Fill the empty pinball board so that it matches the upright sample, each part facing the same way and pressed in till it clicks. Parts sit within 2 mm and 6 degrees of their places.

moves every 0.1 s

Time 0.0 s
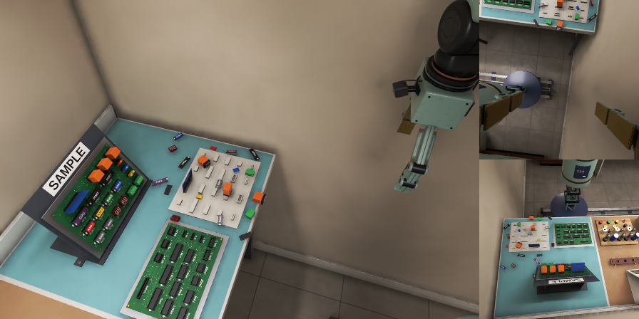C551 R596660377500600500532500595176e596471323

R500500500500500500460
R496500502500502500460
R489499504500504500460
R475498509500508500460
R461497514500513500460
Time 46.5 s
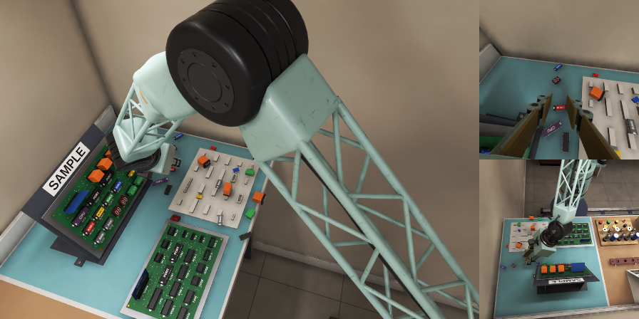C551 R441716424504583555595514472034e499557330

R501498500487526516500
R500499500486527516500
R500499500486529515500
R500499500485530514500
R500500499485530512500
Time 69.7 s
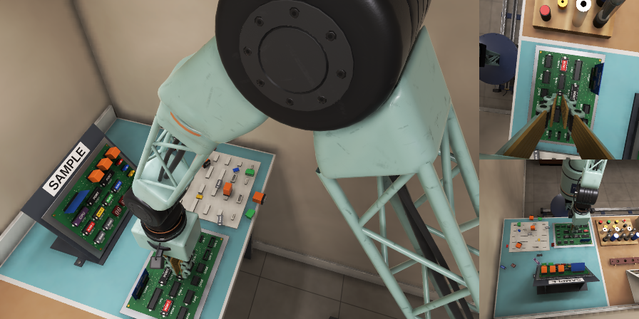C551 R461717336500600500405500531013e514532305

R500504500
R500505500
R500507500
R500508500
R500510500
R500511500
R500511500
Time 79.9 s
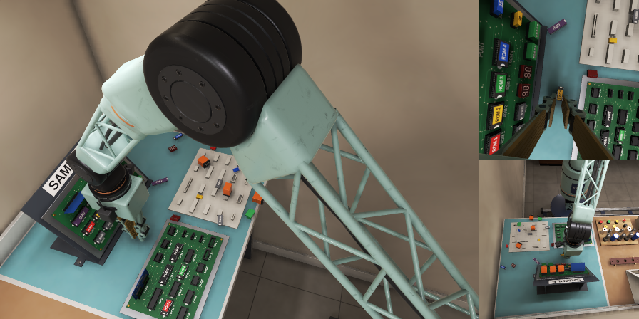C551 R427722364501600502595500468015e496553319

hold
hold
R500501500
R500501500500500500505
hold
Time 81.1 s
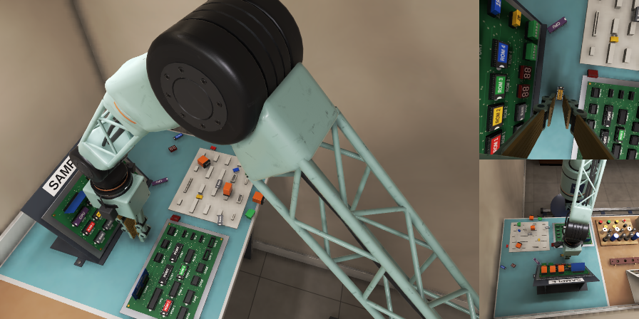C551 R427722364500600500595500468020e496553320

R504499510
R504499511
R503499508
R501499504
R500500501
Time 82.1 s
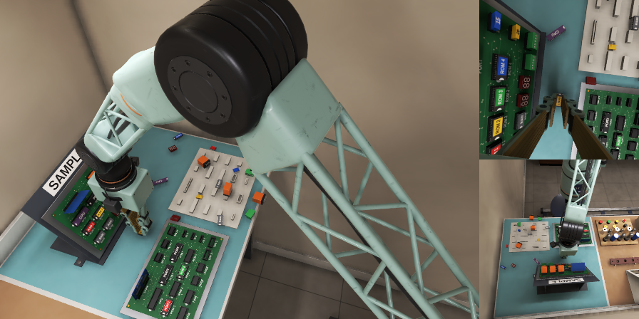C551 R428722368500600500595500468013e498553323

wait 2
R500494499500499500500
R501486498500497500504
R504477495500490500500
R506476491500481500500
R509483486500472500500
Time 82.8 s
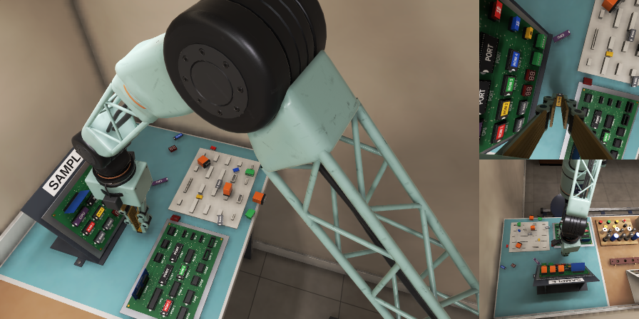C551 R430713366500600500599500483013e502548319

R512493483500465499500
R513499482500462499500
R513499481500461499500
R513500481499461499500
R512500481499461499500
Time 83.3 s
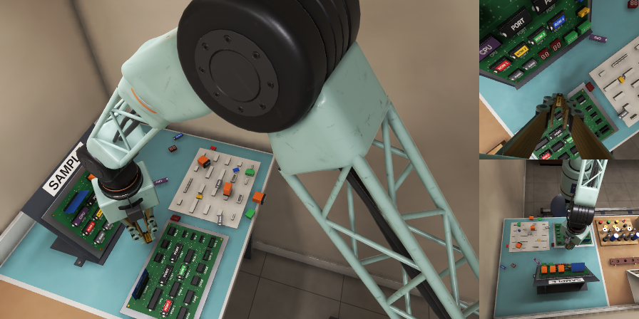C551 R436711356499600501586500552013e506541313

R513500481499460499500
R513500481500460499500
R513500482500461499500
R513500481499461499500
R513500481499461499500
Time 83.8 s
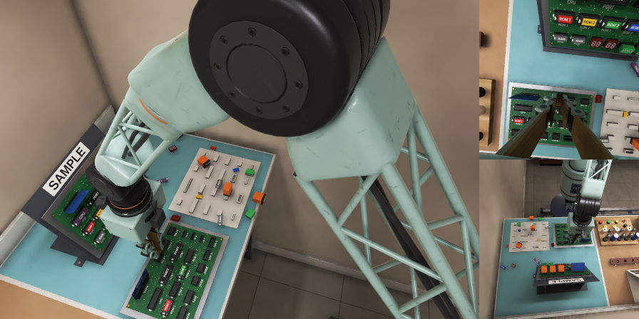C551 R443712346500600501527499596013e509537307

R512499481500461499500
R513500481500461499500
R513500481499461499500
R513500481499461499500
R513499481499461499500
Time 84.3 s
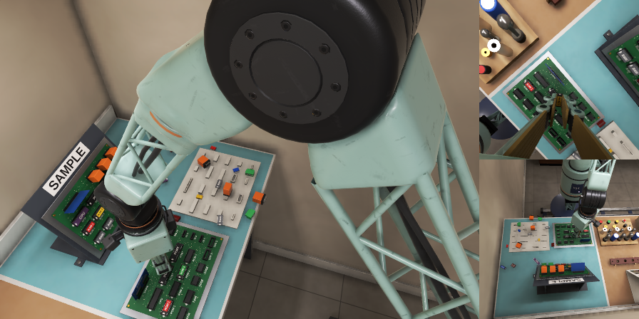C551 R450712335500600501454499589013e513532301

R513500481499461499500
R512502482499462499500
R511506484500465499500
R509509486500470499500
R507510490499481499500
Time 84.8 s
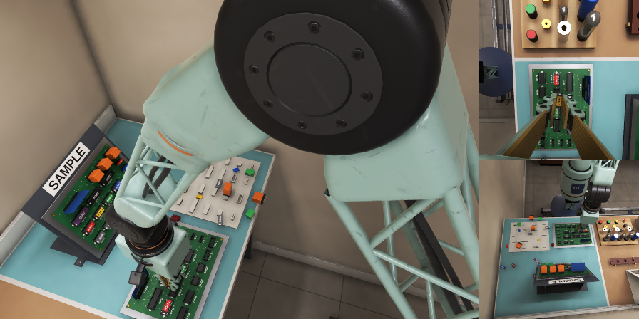C551 R456714326500600501408499540013e514530297

R504508495499490500500
R502505498
hold
R499500501500500500500
hold
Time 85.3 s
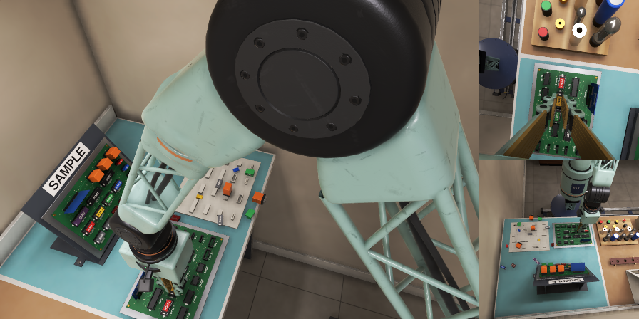C551 R457716324500600501405500531013e513531297

R500500500
hold
hold
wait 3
R500501500
R499502500
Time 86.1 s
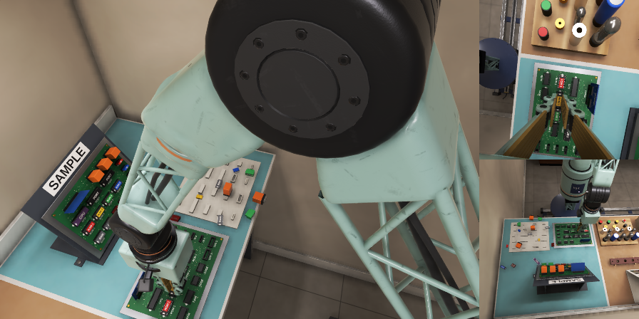C551 R457716324500600501405500531013e513531297

R499503500
R500503500
R500503500
R500502500
R500503500
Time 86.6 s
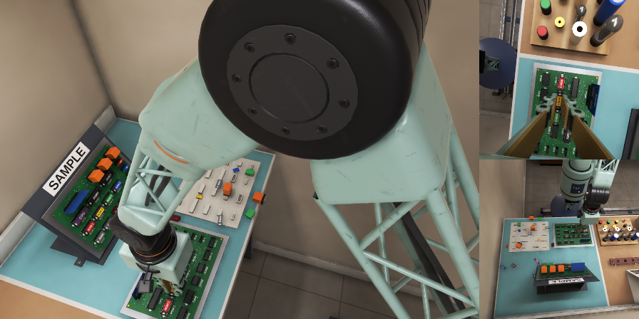C551 R457718324500600501405500531013e512532298

R500504500
R500505500
R500507500
R500508500
R500510500
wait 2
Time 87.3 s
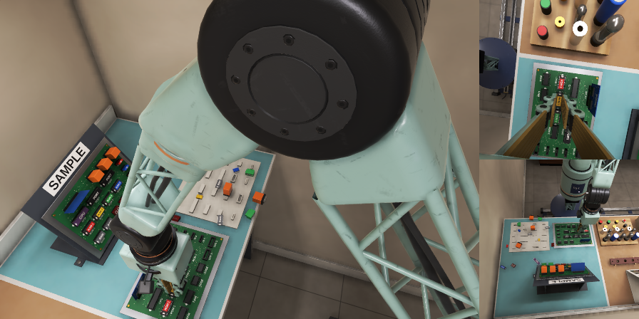C551 R457718324500600501405500531013e511532298

R500505500
R500501500501500500510
R500501500500500500506
hold
hold
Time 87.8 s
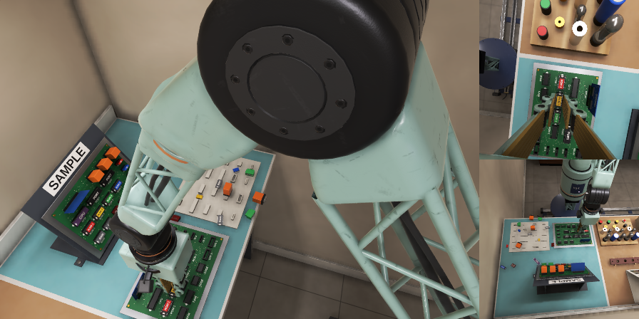C551 R457718324500600500405500531019e511532298

R500499500
R500494501
R499489505500501500500
R496485515500504500500
R493485527500508500503
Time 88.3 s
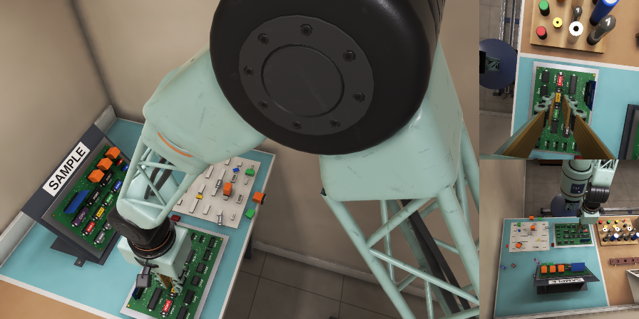C551 R456714327500600501406500534019e514530298

R488491542500512500500
R486497553500515500500
R484501559500517500500
R484501560501517500500
R484501561502517500500
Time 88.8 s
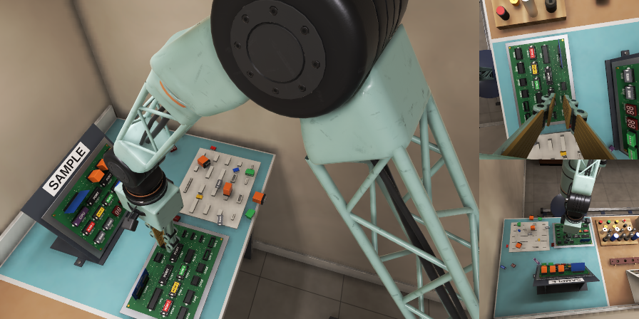C551 R449711355501600499419501558022e513537313

R484501561502517501500
R484500561502517501500
R484501560502517501500
R483501560503517501500
R484502560503517501500
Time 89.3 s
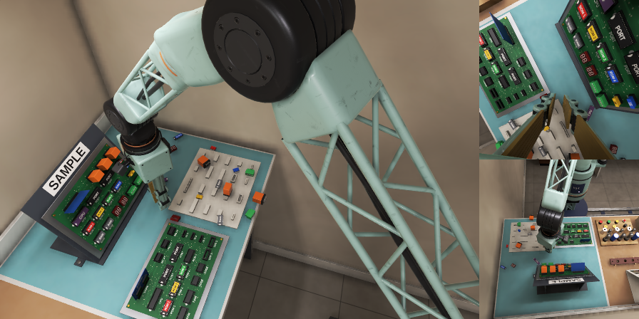C551 R441711388501600498442502581022e509550331

R485505556502516501500
R487509550502514501500
R490510537503510501500
R493508522503506501500
R497504510503503501500
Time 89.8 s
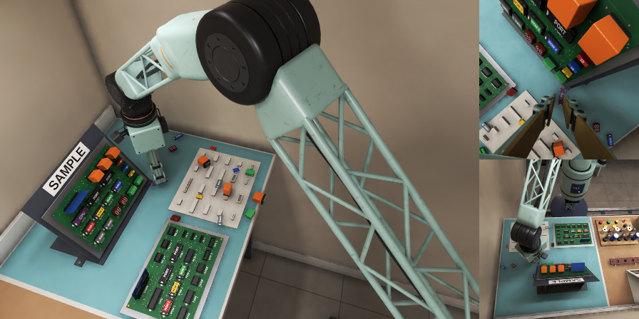C551 R435715411501600498461502592022e505563345

hold
hold
hold
hold
hold
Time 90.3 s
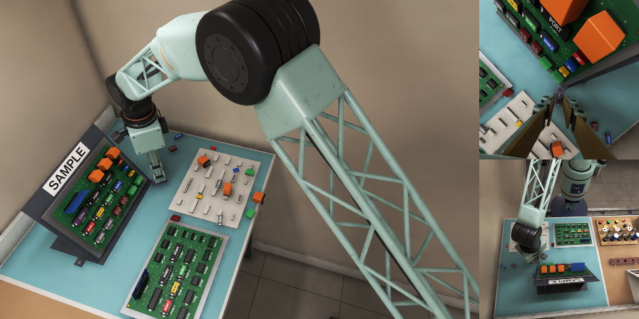C551 R435715412500600500462500592022e505562345

hold
R500506500
R500512500
R500515500
R500513500
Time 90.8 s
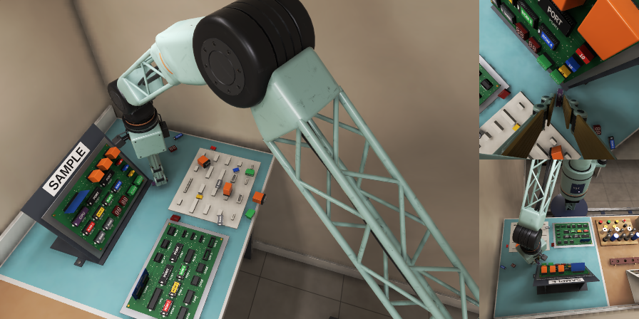C551 R435720411500600500462500592022e504564346

R500508501
R500504501
hold
R499501500500500500488
hold
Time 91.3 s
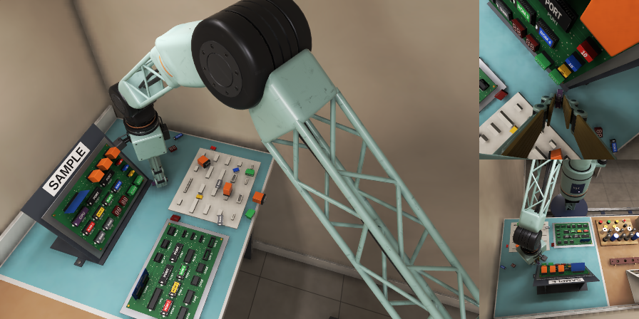C551 R435722412500600500462500592022e503566346

R500500500
hold
hold
hold
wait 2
R500493500
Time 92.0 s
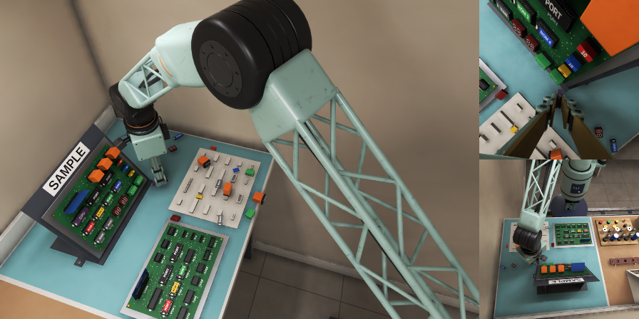C551 R435722412500600500462500592013e503566346

R500484499500501500504
R500470496500502500500
R501462492500505499500
R503462480499514499500
R504470468499522500500
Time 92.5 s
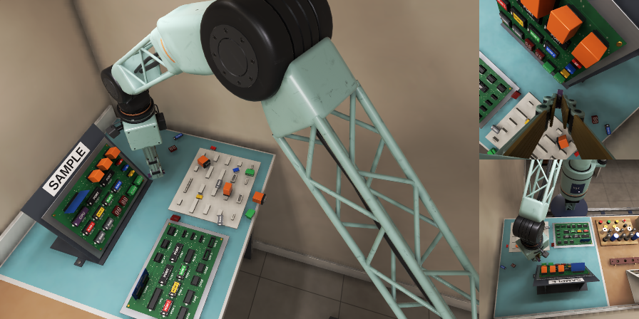C551 R436706407500600501472499596013e508556340

R505483458499528499500
R505493452499533499500
R505499450499535499500
R506500449498534499500
R506500450498534500500
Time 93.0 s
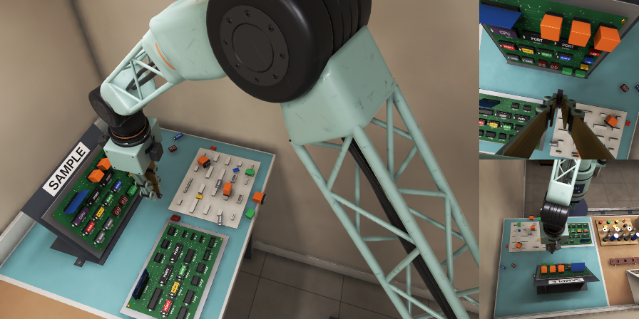C551 R438701382500600502532498595013e511543324

R507501450498535500500
R507500449498535500500
R506500450498534499500
R506500450498534499500
R505500451498534500500
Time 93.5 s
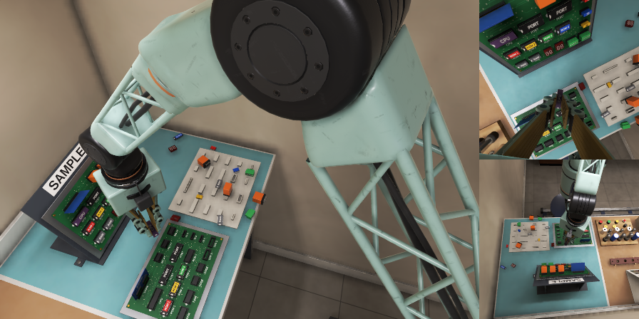C551 R441701355500600502584499555013e513535309

R506500452498533500500
R506501453498533500500
R505502452497533500500
R505508453497532500500
R505515456498530500500
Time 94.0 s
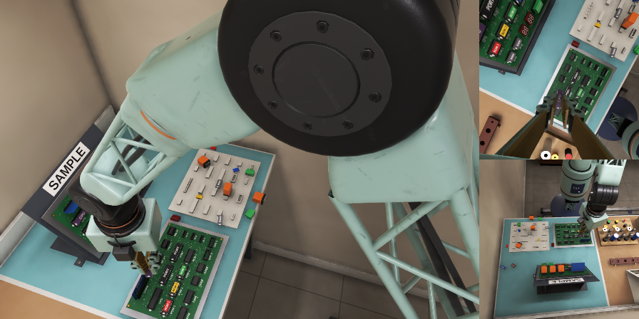C551 R444703329500600501600500495013e515529295

R504524465498524500500
R503529477498515499500
R501527489498508500500
R500519497
R501509500
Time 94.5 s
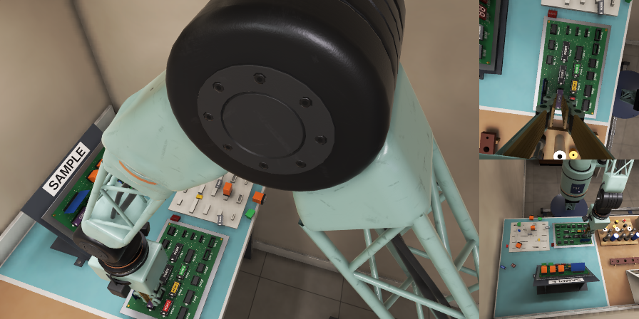C551 R445715318500600500595500469013e507534293

hold
hold
hold
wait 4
R499501501
R499503501
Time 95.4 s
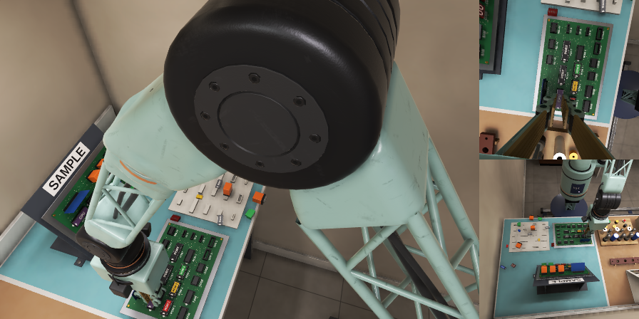C551 R445716318500600500595500469013e507534293

R499503500
R500502500
R500502500
R500503500
R500504500
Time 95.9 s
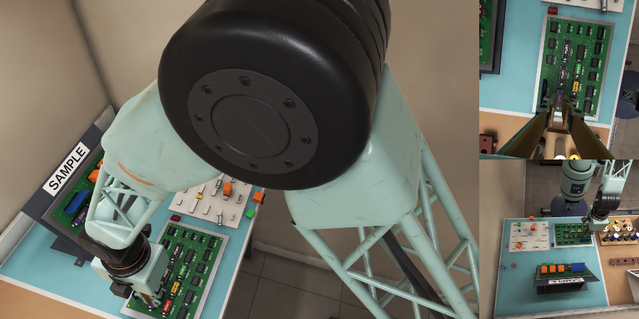C551 R445718318500600500595500469013e506535294

R500504500
R500506500
R500508500500500500500
R500509500
R500511500
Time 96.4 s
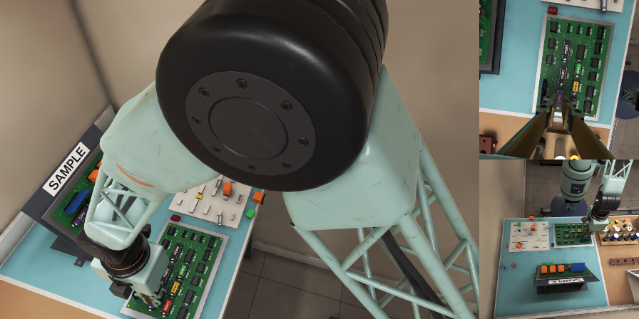C551 R445718318500600500595500469013e505535294

hold
hold
hold
R500506500
R500502500500500500510
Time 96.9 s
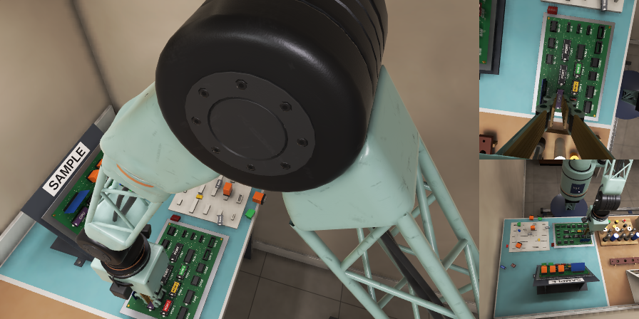C551 R445718318500600500595500469013e505535294

R500501500500500500506
hold
R500501500
R500499500
R500492500
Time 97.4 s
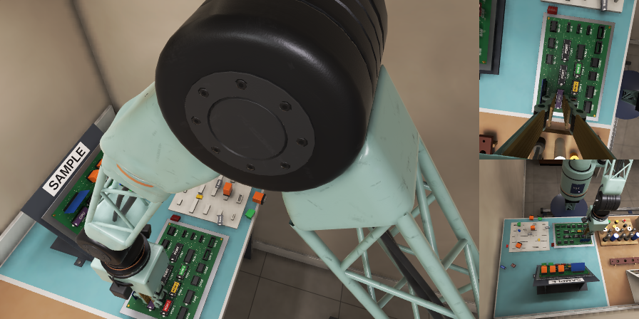C551 R445718318500600500595500469019e505535294

R500485501
R500473504500502500500
R499465510500504501524
R500468524501510502500
R499479539503516502500
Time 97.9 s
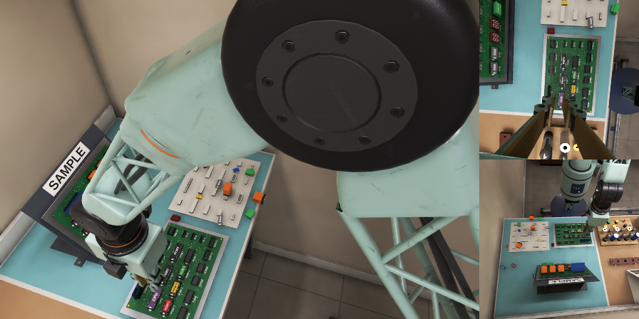C551 R445703325498600502591503459022e515528292

R499491552503522503500
R499497559504525505500
R499501563504527506500
R499501563505527507500
R499501564505527507500
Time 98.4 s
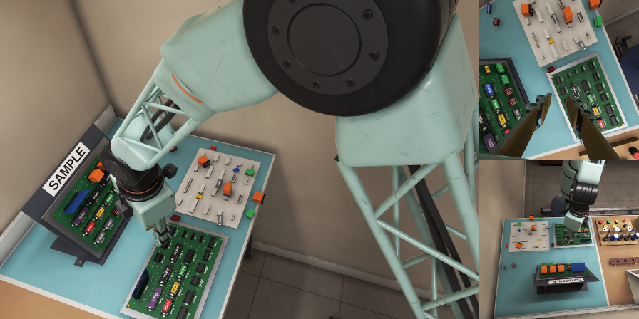C551 R445702357491599509561513422043e519530305

R499500564504526508500
R499501564504526508500
R500501564504527508500
R499501564504527509500
R499501564503526510500
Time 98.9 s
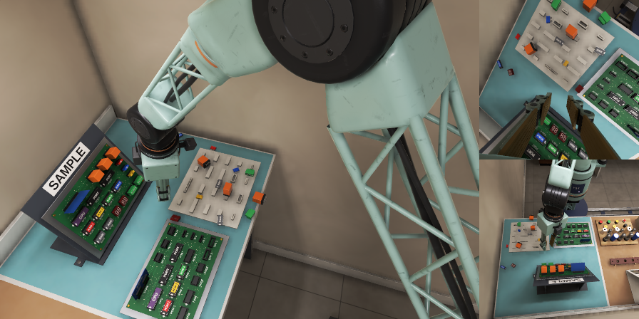C551 R445701391483597518514520403043e521535320

R499501564502526511500
R499501564502526511500
R499500564502526511500
R499501564502525512500
R500502564501525513500
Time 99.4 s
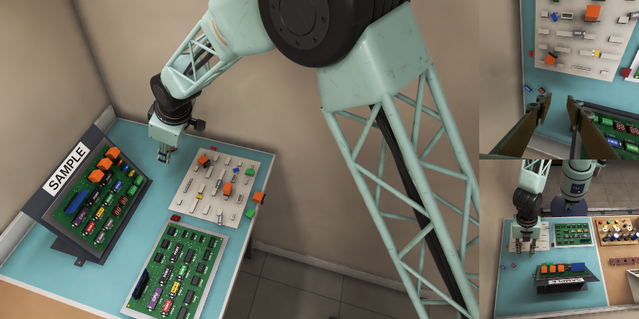C551 R444702425475593527465517408043e524542336

R500503564500525513500
R499508564500525513500
R499515561500524513500
R500523552500520512500
R500527540501515510500
